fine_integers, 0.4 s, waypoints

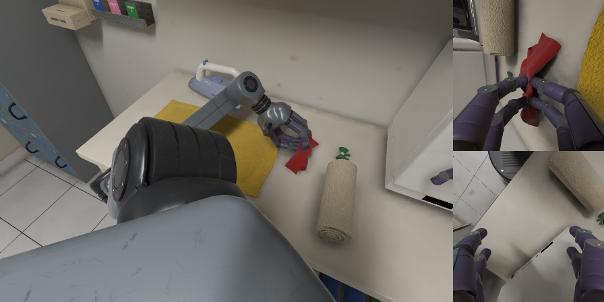R 608 105 198, 0 0 -100, 0 100 0, 151, tips 22 -87 176, 22 87 176, -22 87 176, -22 -87 176. L 479 496 37, 62 -47 -63, -50 38 -77, 0, tips 22 9 174, 22 -9 175, -22 -7 176, -22 12 174. Head 71 49. Camera 75 74 603, 21 62 -75, 95 -32 0
60805,10520,19752,-12,-31414,10,15130,2211,-8740,17601,2211,8720,17607,-2211,8720,17607,-2211,-8720,17607,47919,49619,3737,-11287,22737,-10741,0,2222,949,17432,2211,-933,17503,-2211,-678,17623,-2211,1236,17434,12437,8534

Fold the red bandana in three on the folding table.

60801,10497,19764,-13,-31415,4,15130,2211,-8739,17601,2211,8718,17607,-2211,8718,17607,-2211,-8718,17607,47545,50022,3571,-11678,23521,-9654,0,2219,-1023,16396,2211,2095,15738,-2211,2637,15607,-2211,-1810,15843,12437,8534
